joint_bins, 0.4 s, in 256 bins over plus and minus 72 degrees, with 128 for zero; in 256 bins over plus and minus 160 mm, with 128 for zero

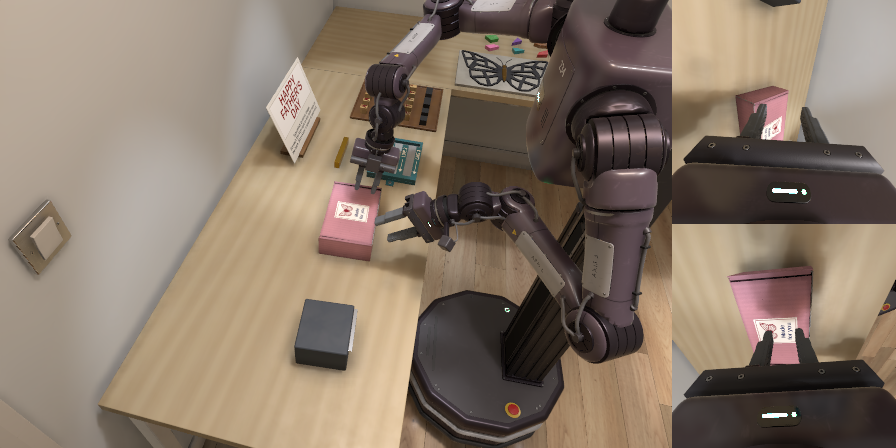R joints 77 25 -94 96 -72 -18 66, 470 -29 129, 15 12 -98, -99 -1 -15, 31. L joints -15 32 -55 131 65 -41 -94, 399 130 156, 82 2 -57, 57 1 82, 49. Torso joints 794. Base. Camera 389 850 939, 12 -67 -74, -98 -20 2

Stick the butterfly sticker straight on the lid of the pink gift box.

129 155 128 158 136 109 126 161 128 130 129 129 126 127 130 163 128 128 128 128
